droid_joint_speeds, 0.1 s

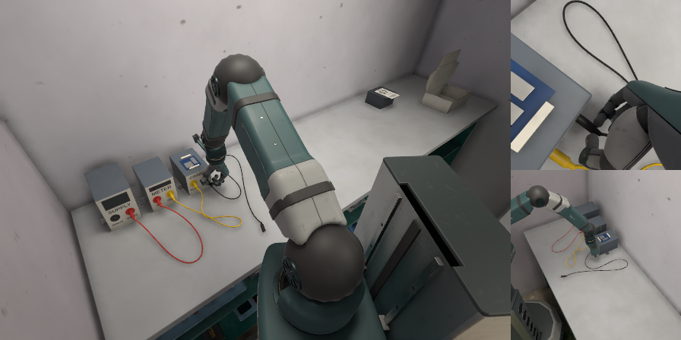R joints 68 58 87 31 84, 322 -514 45, 54 23 -81, -69 -42 -59, 6, tips 17 31 106, 18 59 108, 6 45 63. Torso joints 734. Base. Camera 189 206 758, -4 -75 -66, -100 5 1

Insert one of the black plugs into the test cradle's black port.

[0.01, 0.00, -0.02, 0.09, -0.05, 0.95, 0.000, 0.000, 0.000, 0.000, 0.000, 0.000, 0.000, -0.006, 0.019, 0.000, 0.000, 0.000, 0.00]
